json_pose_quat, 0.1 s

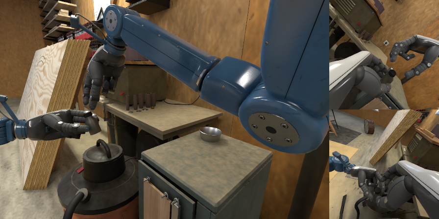R 596 88 213, -20 20 -96, 84 55 -6, 56, tips 21 28 176, 34 105 178, 9 105 178, -14 57 94, -30 56 85. L 589 99 130, -15 -98 -9, -99 15 -2, 31, tips 22 -40 177, 34 -94 177, 9 -92 178, -15 -61 80, -31 -59 72. Camera 53 -195 345, 96 5 -26, 6 -100 3
{"right": {"position": [0.596, 0.088, 0.213], "rotation": [0.135, -0.475, -0.869, -0.040], "gripper": 0.056, "thumb": [0.021, 0.028, 0.176], "index": [0.034, 0.105, 0.178], "middle": [0.009, 0.105, 0.178], "ring": [-0.014, 0.057, 0.094], "little": [-0.030, 0.056, 0.085]}, "left": {"position": [0.589, 0.099, 0.130], "rotation": [0.505, 0.476, -0.565, 0.445], "gripper": 0.031, "thumb": [0.022, -0.040, 0.177], "index": [0.034, -0.094, 0.177], "middle": [0.009, -0.092, 0.178], "ring": [-0.015, -0.061, 0.080], "little": [-0.031, -0.059, 0.072]}}

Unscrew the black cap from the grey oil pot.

{"right": {"position": [0.592, 0.091, 0.213], "rotation": [0.072, -0.578, -0.812, -0.032]}, "left": {"position": [0.588, 0.101, 0.130], "rotation": [0.480, 0.511, -0.549, 0.455], "gripper": 0.017, "thumb": [0.027, -0.072, 0.166], "index": [0.032, -0.076, 0.172], "middle": [0.008, -0.082, 0.174], "ring": [-0.015, -0.062, 0.079]}}
